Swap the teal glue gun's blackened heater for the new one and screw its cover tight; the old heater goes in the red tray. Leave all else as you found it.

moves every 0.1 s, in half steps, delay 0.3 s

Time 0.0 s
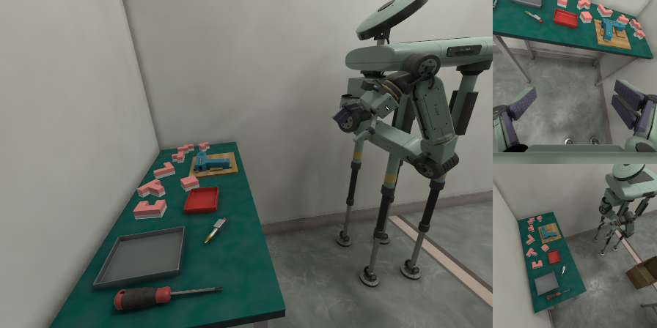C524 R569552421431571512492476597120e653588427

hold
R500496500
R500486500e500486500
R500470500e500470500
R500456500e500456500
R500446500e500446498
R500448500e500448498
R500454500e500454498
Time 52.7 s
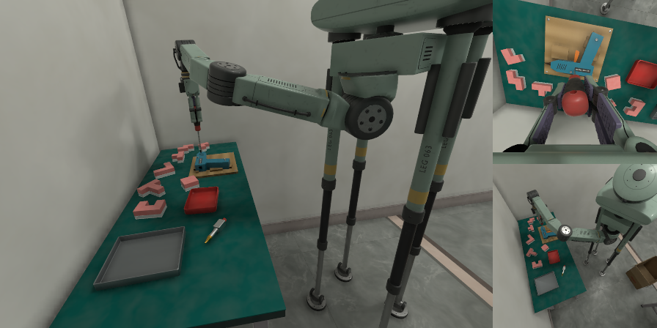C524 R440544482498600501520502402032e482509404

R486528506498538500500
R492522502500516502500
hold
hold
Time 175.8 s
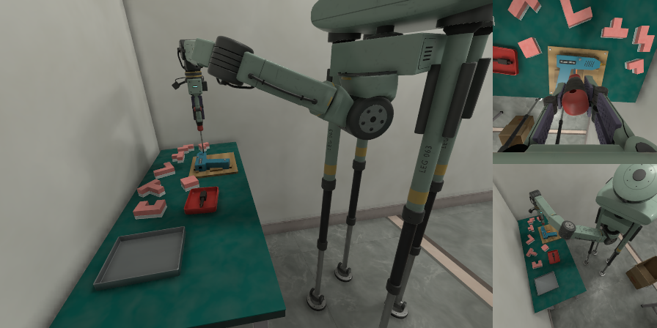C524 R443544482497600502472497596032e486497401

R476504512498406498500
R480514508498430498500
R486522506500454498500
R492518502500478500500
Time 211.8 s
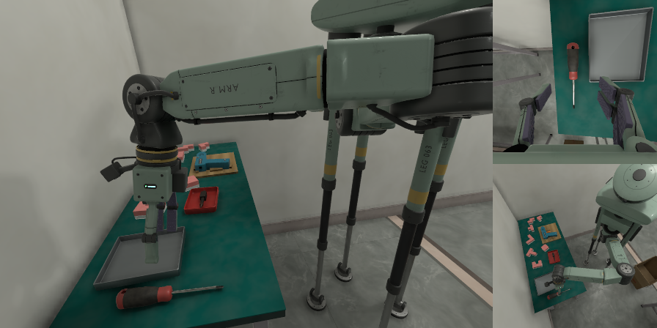C524 R451567331480597485489513599081e550505313

hold
hold
hold
hold
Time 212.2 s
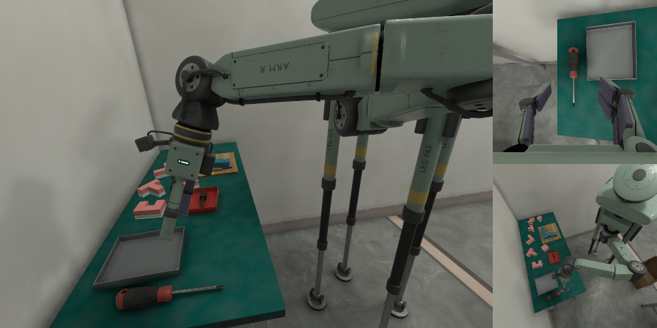C524 R457561334465592480488517598081e561503312

hold
hold
hold
hold
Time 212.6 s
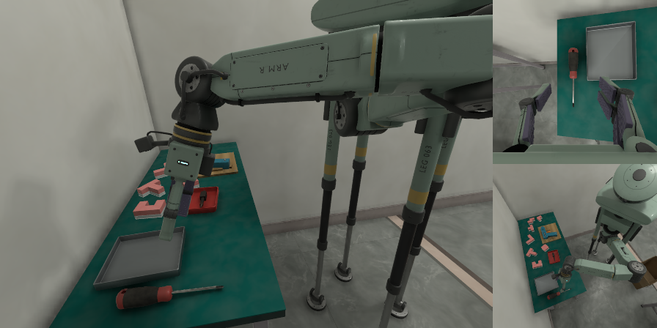C524 R456561334466592480488516598081e561503312

hold
hold
hold
hold
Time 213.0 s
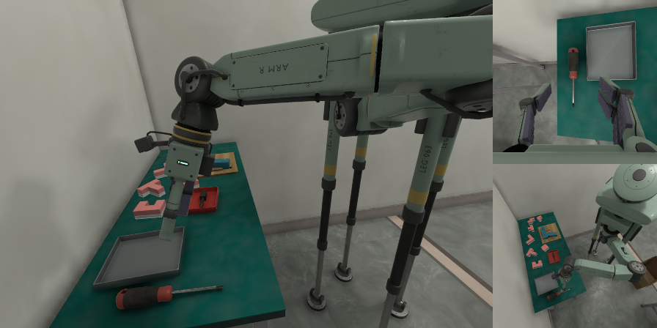C524 R456561334466592480488516598081e561503312

done
